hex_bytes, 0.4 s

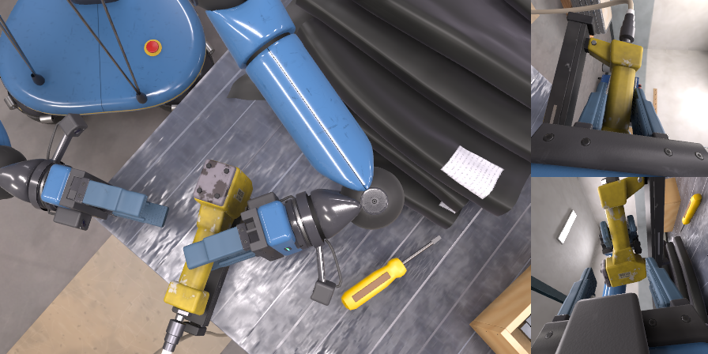R -153 688 73, 95 -17 -25, 16 99 -7, 71. L -80 678 12, -93 19 -32, -23 -97 11, 36. Camera 895, 0 99 17, 100 0 0

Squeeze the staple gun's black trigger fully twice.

80180280C7FA80E80E3EA80885C81D76082E74CFFF
